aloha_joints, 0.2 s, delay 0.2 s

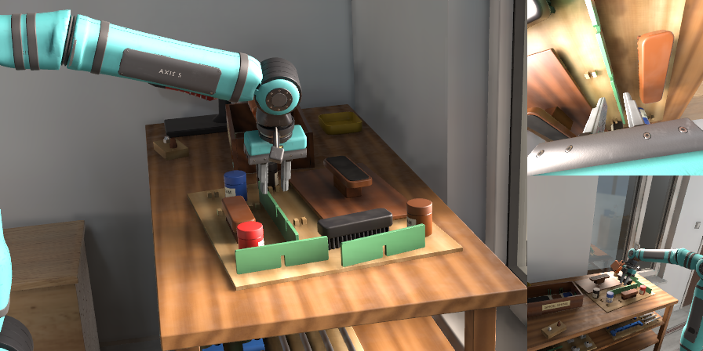R joints 27 -1 110 19 73 -98, 600 -191 890, 13 29 -95, -91 41 0, 30. Base. Camera -364 -1482 1472, 56 76 -33, 79 -61 -7
[0.463, -0.018, 1.912, 0.335, 1.277, -1.714, 0.27, 0.000, 0.000, 0.000]

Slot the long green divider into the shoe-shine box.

[0.462, 0.000, 1.977, 0.340, 1.189, -1.735, 0.27, 0.000, 0.000, 0.000]
